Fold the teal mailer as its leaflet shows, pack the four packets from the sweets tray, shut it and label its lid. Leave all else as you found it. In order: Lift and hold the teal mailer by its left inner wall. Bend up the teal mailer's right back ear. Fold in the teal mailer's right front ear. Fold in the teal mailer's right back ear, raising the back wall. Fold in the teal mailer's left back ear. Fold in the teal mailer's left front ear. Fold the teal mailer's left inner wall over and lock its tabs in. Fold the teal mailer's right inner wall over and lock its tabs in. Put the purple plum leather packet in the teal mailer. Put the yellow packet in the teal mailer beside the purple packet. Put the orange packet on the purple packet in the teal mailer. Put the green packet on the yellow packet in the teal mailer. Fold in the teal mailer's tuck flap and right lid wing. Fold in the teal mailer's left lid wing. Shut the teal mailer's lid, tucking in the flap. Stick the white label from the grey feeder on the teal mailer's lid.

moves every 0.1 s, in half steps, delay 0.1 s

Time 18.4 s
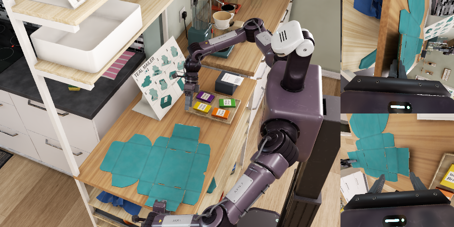C545 R506808572487587452523550584070e587722610 L475839457518550585513413548003e523752383

hold
R502498501
R500498500
R490494493495492507500 L504494500503500508500
R474486484487482514500 L504492500505500518500
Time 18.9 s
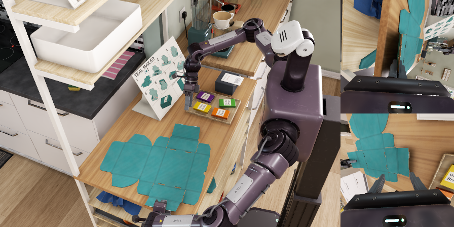C545 R506808572487586451522550584070e587722610 L475839457517550585514413548003e523752383

R465482480483476519500 L508484497507500525500
R461482479484476521500 L510474498507500529500
R463482480485476520500 L512466497508500532500
R463482480485476520500 L515462496508502532500
R463482480484476521500 L518462495508502532500
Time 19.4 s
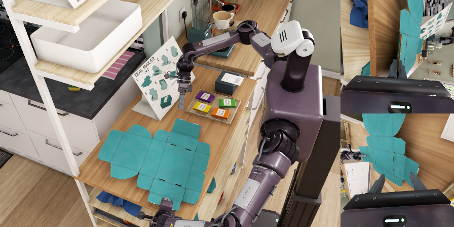C545 R495804567485575436493564577070e580723608 L477833457505547588535416543003e531749374

R463484480482476521500 L519464495511500531500
R465484480483476519500 L522464494511500531500
R465482480485476520500 L522464494508502532500
R465480480485474520500 L525466493508502532500
R467482481485476520495 L525468493508500532500
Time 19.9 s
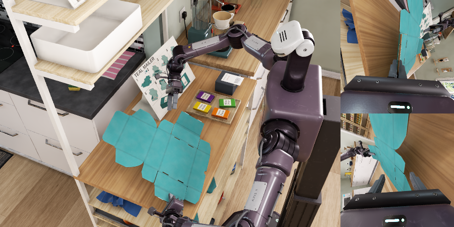C545 R485800562489562422464571561070e567725602 L482823455493539592558427536003e540742365

R479494463489484515500 L519476495506500522500
R501514437495494507490
R512524422
R514524423500500500481
R512512446e501512498
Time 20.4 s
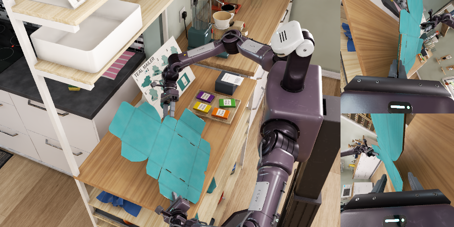C545 R482802547492555417452571552053e561729598 L485819455488535593567433533003e544738362

R510498476500502500474e505498504
R509490495
R512490498500500500500
R509490500
hold
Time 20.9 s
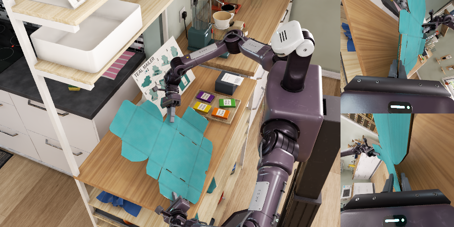C545 R484801541492556417452571552020e564730599 L485819455488535593567433533003e544738362

hold
R504500502500500500480
hold
hold
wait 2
R502498501
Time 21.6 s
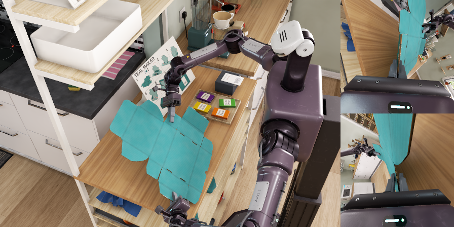C545 R484801541492556417452571552004e564729599 L485819455488535593567433533003e544738362

hold
hold
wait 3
R503496503
hold
hold
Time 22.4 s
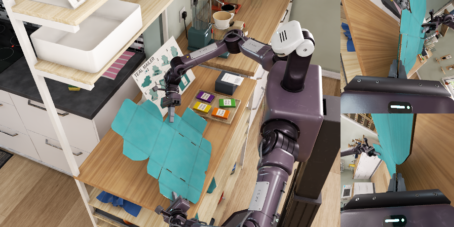C545 R484801541493556417452571552002e564729599 L485819455488534593567433533003e544738362

R506498502501498513500 L500502500499500497500
R508498501502496529500 L498506499498500495500
R507500503504494537500 L497506501496500494500
R505502504503492538500 L497508501497498492500
R501508503503490538500 L496510500496498489500
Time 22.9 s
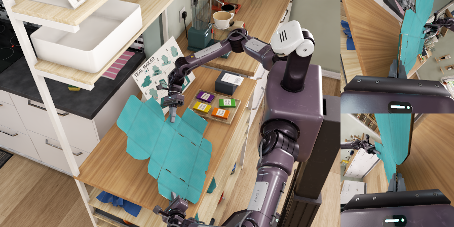C545 R485801542485555418437559551002e569730602 L484820455490536593565431533003e543739363

R497512503503490538500 L491512500495498487500
R497514503505490539500 L491512500495498487500
R497516503505488539500 L493514501496498485500
R498520504503486538500 L493516501496500485500
R498522506504484537500 L490516502494500484500
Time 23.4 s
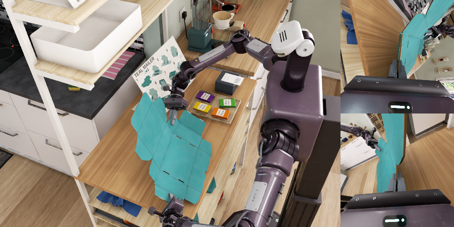C545 R484806542476550417416532544002e573733604 L481824456494540592556426536003e540742365

R496524505506484535500 L493518501495498482500e478510516
R494526504508484536500 L493518501495498482500
R497528503508484536500 L491520500493500482500
R498530504509482534500 L493520501493500482500
R498530504510480533500 L496520500495498482500
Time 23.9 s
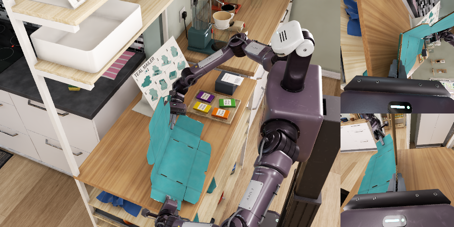C545 R482814542474547416405501530002e571737602 L478829457501544590544419539003e535745369

R499530502511480531500 L496520500495498482500
R501532503512482532500 L494520499493500482500
R504532502512482532500 L494520499493500482500
R504532502515482531500 L496520500495500482500
R504532502515482531500 L498520499494500484500
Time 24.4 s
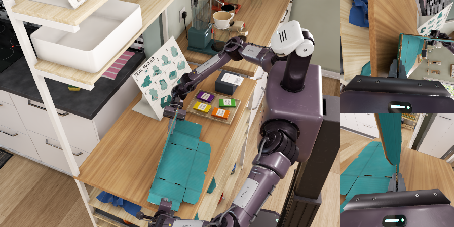C545 R482823542475549416405471511002e566739599 L476835457509547588530415543003e530749375

R506530502517482531500 L498518499494498484500
R506530501519484532500 L500520500494498484500
R509528500520484530500e486496492 L500516500495500487500
R511526500520484530500e490494493 L501514498495500487500
R509522500520486530500e491494496 L501510498496500489500
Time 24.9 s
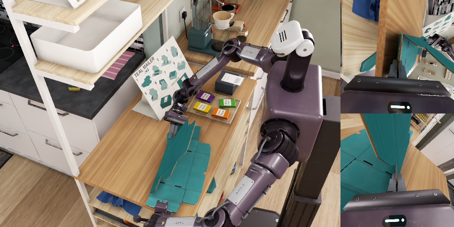C545 R483832542474555421417445489002e563740597 L475840457515549586518413546003e524752381

R509518500520488528500e498492499 L501508498497500492500
R509510500523486527500e503492503
R509504500522488525500e502490505
R508502501514492517500e501494503
R504500502507498505500e496500498
